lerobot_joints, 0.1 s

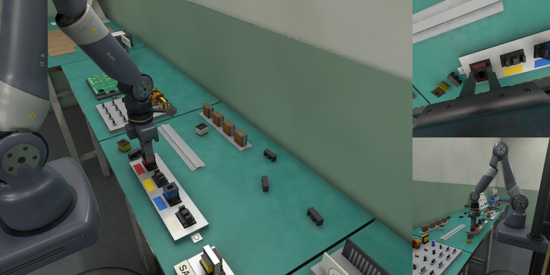R joints -18 33 118 0 31 17, 353 95 56, -2 0 -100, 0 -100 0, 28. Torso joints 508. Base. Camera 170 -627 618, 38 72 -58, 87 -49 -5
{"j1.pos": -17.7, "j2.pos": 32.7, "j3.pos": 117.6, "j4.pos": 0.4, "j5.pos": 31.1, "j6.pos": 17.3, "grip.pos": 25, "t1.pos": 508.0, "forward.pos": 0.0, "left.pos": 0.0, "turn_left.pos": 0.0}

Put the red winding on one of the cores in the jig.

{"j1.pos": -17.7, "j2.pos": 32.7, "j3.pos": 117.6, "j4.pos": 0.4, "j5.pos": 31.0, "j6.pos": 17.4, "grip.pos": 39, "t1.pos": 508.0, "forward.pos": 0.0, "left.pos": 0.0, "turn_left.pos": 0.0}
